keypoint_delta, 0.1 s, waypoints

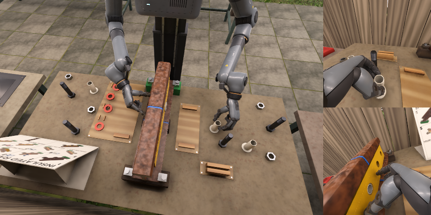R -74 682 420, 86 50 -13, -21 11 -97, 67, tips 17 -10 123, 29 103 125, 6 44 75, -13 40 67. L 280 731 345, -51 83 -23, -41 1 91, 32, tips 17 -22 124, 26 -70 125, 6 -71 124, -13 -40 66. Base. Camera 795, 0 86 51, 100 0 0

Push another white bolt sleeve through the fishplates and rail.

R499501501503497503501498494t499500500i500501499m500500499r500499500 L497505499501498493495498506t500496500i500505500m500504500r500500500
